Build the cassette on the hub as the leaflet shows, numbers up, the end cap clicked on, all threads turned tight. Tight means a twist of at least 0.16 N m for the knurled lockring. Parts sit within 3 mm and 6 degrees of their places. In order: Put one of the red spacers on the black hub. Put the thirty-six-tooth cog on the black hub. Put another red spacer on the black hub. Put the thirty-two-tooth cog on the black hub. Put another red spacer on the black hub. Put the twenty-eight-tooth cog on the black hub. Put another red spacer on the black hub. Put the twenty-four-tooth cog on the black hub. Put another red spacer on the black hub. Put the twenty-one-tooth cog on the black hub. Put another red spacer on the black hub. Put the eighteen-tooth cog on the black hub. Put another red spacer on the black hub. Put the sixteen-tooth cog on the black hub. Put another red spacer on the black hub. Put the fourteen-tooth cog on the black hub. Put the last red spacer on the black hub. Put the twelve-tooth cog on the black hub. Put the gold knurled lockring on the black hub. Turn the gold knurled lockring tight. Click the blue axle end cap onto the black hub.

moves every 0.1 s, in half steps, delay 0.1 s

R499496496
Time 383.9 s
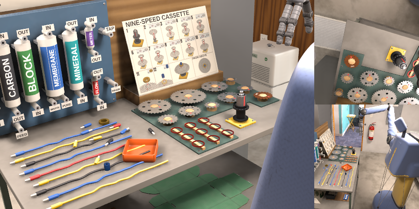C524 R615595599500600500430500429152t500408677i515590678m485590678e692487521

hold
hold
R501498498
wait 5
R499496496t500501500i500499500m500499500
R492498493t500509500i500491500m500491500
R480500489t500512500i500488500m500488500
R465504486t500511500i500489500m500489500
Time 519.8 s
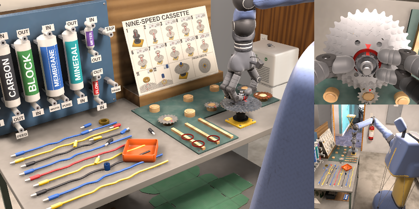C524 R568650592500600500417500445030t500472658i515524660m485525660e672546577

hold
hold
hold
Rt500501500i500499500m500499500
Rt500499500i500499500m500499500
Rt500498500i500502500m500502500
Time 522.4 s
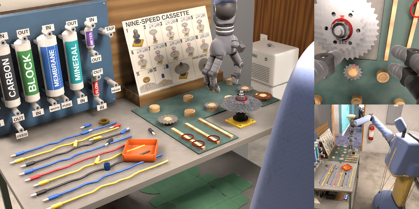C524 R550635593501600500417501445073t500451677i515547678m485547678e654531579

R401518499e404488517
R403526500e406496517
R403532500e404504517
R403536500e405510515
R410538500e414514512
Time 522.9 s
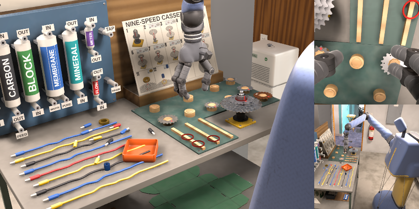C524 R523640593501600500417501445072t500452677i515546678m485547678e626526583

R420538499e423518510
R435538500e436520508
R449534500
R465530499
R482522498
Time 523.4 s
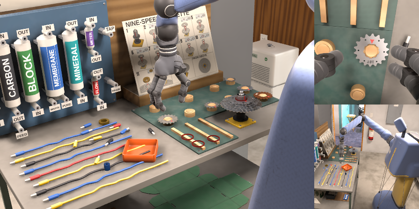C524 R503651594501600500417501445072t500452677i515546678m485547678e605529584

R492514497
hold
hold
hold
Rt500506500i500490500m500490500
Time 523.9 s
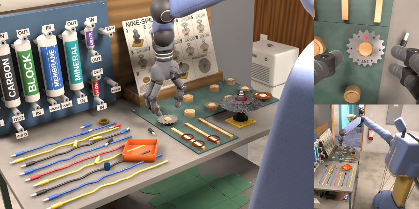C524 R500655594500600500417500445072t500452677i515546678m485547678e602531585

hold
hold
hold
hold
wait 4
R499508496
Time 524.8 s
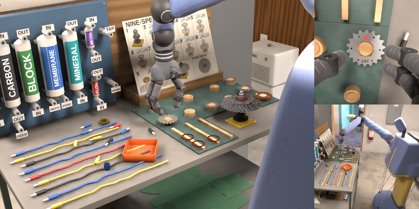C524 R500655594500600500417500445057t500458677i515537678m485537678e602531585

R500520494
R500530494
R499532496e498538514
R501526496e501542515
R503518499e504534512
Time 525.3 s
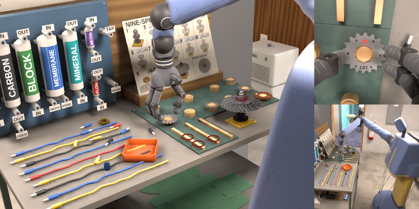C524 R500662593500600500417500445057t500458677i515537678m485537678e602535587

R499506496e502522507
Re501512504
hold
Rt500501500m500499501
R501500498t500510500i500492500m500494501
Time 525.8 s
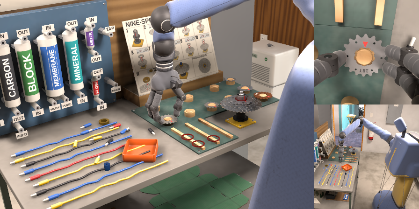C524 R500663593500600500417500445057t500458677i515537678m485537678e602539588

hold
hold
Rt500504500i500492500m500497500
hold
Ri500491499m500498500
Rm500499501
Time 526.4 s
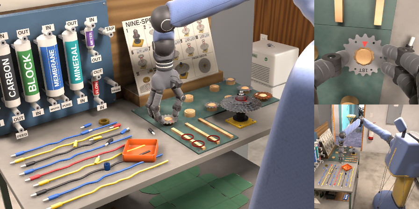C524 R500663593500600500417500445048t500462677i515532679m485534679e602539588

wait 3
R503492499
R504478499
R509458499i500494499
R520444496i500495499
R542436495e549474493
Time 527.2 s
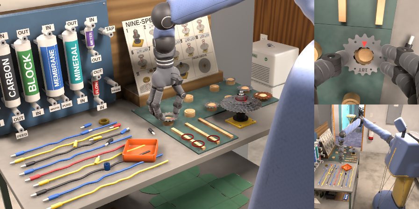C524 R501659593500600500417500445048t500462678i515532679m485533680e604538588

R563432495e568474491
R579436497e583480491
R590440496e594488491
R596446496498502499500e601496489
R601454495e601504487
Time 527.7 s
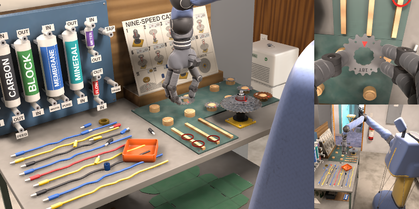C524 R518643593499600501417500445048t500462678i515532680m485534680e624531585

R602460496e600508485
R605464495
R601470495
R596476496e589520479
R596486496501502496500e585510473
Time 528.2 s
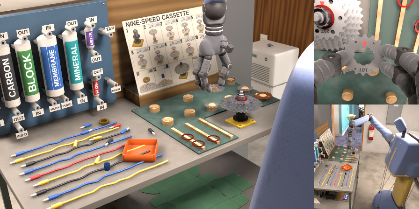C524 R545633592498600500416499445048t500462678i515532680m485534680e652534581

R594498495e584506469
R577514496e567514476
R550530495499500497500e541526490
R524536497e521526501
R509530499e507518504
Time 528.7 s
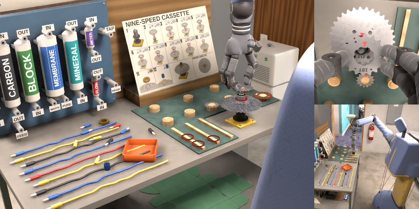C524 R566635591499600500416499446048t500462678i515532680m485534680e672538574

R501518498
R499508496
hold
R501498496
hold
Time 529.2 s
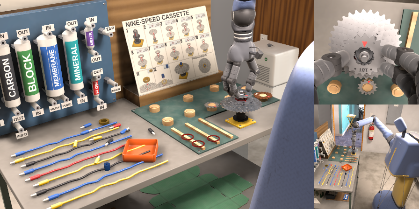C524 R567641591500600500416500446048t500462678i515532680m485534680e672540575

hold
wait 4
R497498495
hold
R499500497
R501502498
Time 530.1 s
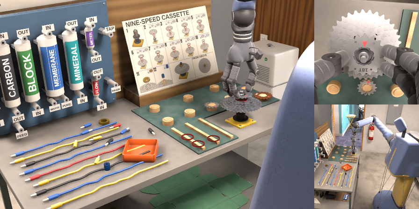C524 R567641591500600500416500446048t500462678i515532680m485534680e672540575

R501504498
R501504496
R499504496
R499506497
R501506498
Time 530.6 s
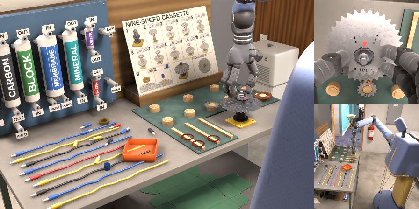C524 R567643591500600500416500446048t500462678i515532680m485534680e672541575

R501508498
R501506498i500496499
R499502496
hold
hold
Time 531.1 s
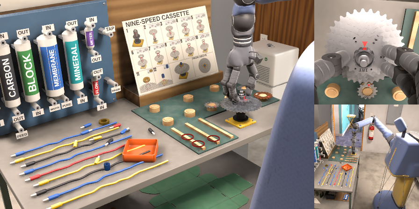C524 R567645591500600500416500446048t500462677i515532680m485534680e672542576

Rt500496500i500504500m500506500
Rt500486500i500510501m500510501
Rt500485500i500512501m500512501
R501498498t500483500i500512501m500511500
Rt500486500i500509500m500508500
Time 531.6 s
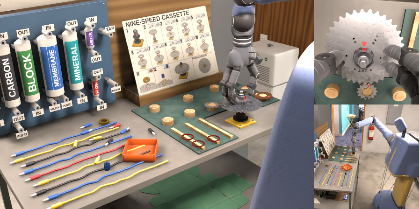C524 R567645591500600500416500446070t500450678i515541681m485543681e672542576

Rt500498500i500506499m500504499
Rt500505499i500503498m500502498
Rt500508499i500502498
Ri500501498
Rt500503500m500500499
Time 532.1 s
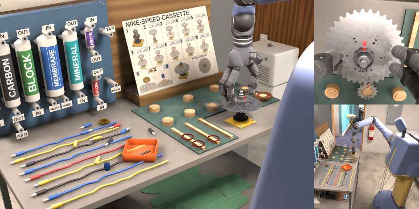C524 R567645591500600500416500446078t500448677i515548679m485549679e672542576

hold
Rt500501500
hold
R499488497
R499478497
R501466496
R501460496e504488493
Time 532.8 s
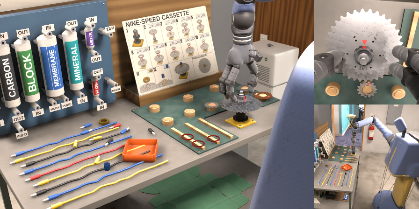C524 R567642591500600500416500446076t500450677i515549678m485548678e672542576

R499470497
hold
hold
hold
R498482493t500504496i500496497m500496496
